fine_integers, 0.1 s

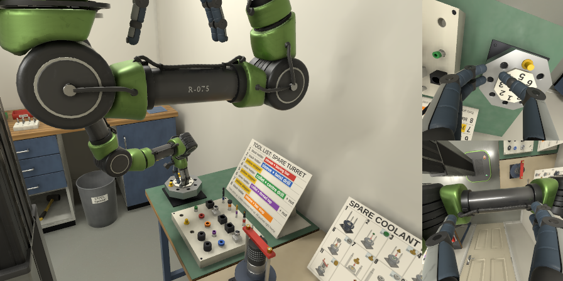R 258 -223 1616, 0 0 -100, 100 0 0, 126, tips 0 -75 146, 12 74 147, -12 74 147. L 478 434 915, 1 -3 -100, -21 98 -3, 21, tips 0 19 146, 12 -18 147, -12 -18 147. Base. Camera 85 -691 1639, 41 83 -39, 90 -44 0
25772,-22257,161569,-22209,-22209,44,12610,0,-7486,14558,1151,7365,14673,-1152,7365,14673,47817,43407,91539,-3260,31223,-533,2057,0,1943,14564,1151,-1837,14678,-1152,-1811,14653,0,0,0

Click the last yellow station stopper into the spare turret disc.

25745,-22237,161572,-22211,-22210,14,12610,0,-7483,14560,1152,7360,14675,-1152,7361,14675,46104,36698,90695,-4074,31146,-399,2081,0,1951,14561,1152,-1863,14691,-1152,-1827,14713,-3,2,0
